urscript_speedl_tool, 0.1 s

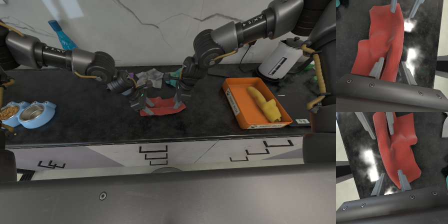R 40 450 355, -27 96 -2, -5 1 100, 33. L -89 483 345, 47 88 2, 5 -1 -100, 44. Base. Head -3 56. Camera 519, 0 83 56, 100 0 0

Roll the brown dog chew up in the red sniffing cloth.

speedl(in_tool([0.001, 0.011, 0.008, 0.01, -0.10, 0.01]), a=5) # right
rq_move(188) # right
speedl(in_tool([0.020, -0.013, -0.032, 0.01, -0.27, -0.01]), a=5) # left
rq_move(159) # left
set_base([0.000, 0.000, 0.00])
set_head([0.00, 0.00])
